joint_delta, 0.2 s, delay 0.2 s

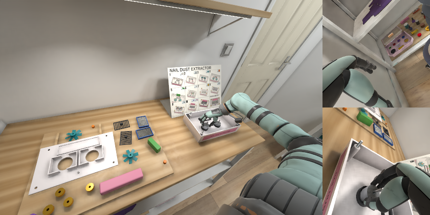R joints -17 77 23 80 140 -83 -49, 350 -586 842, 0 0 -100, 72 70 0, 24, tips 13 21 105, 18 57 105, 3 58 105. L joints -37 25 -17 81 39 9 -22, 70 331 469, 0 0 -100, -100 0 0, 81, tips 13 10 103, 18 -89 104, 3 -89 105. Torso joints 195. Base. Head -37 31. Camera 160 -56 1325, 58 -51 -63, -59 -80 11

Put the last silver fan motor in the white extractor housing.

R508493489497493504494486t503526491i499484495m501491497 B500500500 E500500
